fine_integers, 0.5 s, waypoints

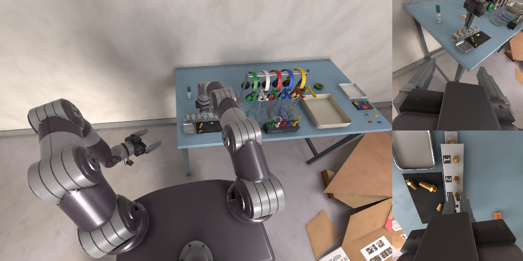R 629 -167 61, 11 0 -99, 99 8 11, 14. L 444 137 148, 56 -69 -45, -79 -62 -3, 94. Camera 12 -12 842, 53 -10 -84, -18 -98 0
62921,-16680,6096,20772,22517,1130,1427,44404,13729,14849,21102,-10464,13212,9400

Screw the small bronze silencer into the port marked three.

62925,-16684,6102,5116,29990,266,1427,44409,13712,14846,21107,-10472,13208,9400
